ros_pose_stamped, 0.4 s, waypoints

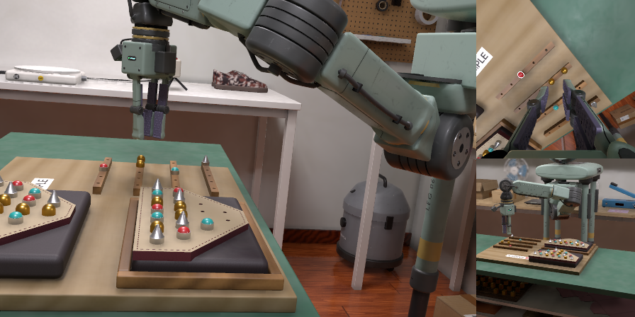R 683 -141 99, 0 1 -100, -67 -74 0, 26. Camera 671 789 258, -16 -96 -21, -99 15 9
pose: {position: {x: 0.6830, y: -0.1414, z: 0.0994}, orientation: {x: -0.933, y: 0.360, z: 0.003, w: 0.002}}
gripper: {position: 0.0257}

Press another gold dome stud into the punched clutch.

pose: {position: {x: 0.6898, y: -0.1746, z: 0.0796}, orientation: {x: -0.931, y: 0.365, z: 0.001, w: 0.001}}
